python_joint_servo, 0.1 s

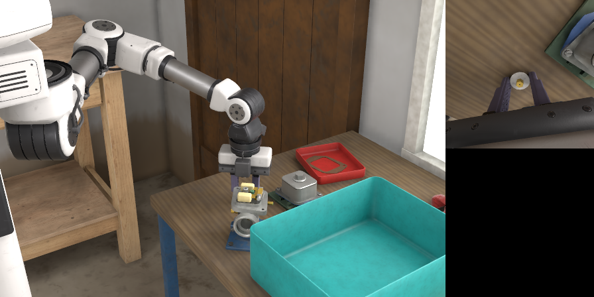R joints -57 97 103 120 90 75 -111, 654 -11 16, -1 0 -100, 74 -67 -1, 32. Torso joints 615. Base. Camera 25 -997 758, 44 76 -47, 86 -52 -3
arm.servo_j([-0.991, 1.701, 1.802, 2.100, 1.569, 1.312, -1.932])
arm.gripper.move(0.032)
torso.move(0.615)
base.move(0.000, 0.000, 0.000)

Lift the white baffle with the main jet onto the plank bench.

arm.gripper.move(0.047)
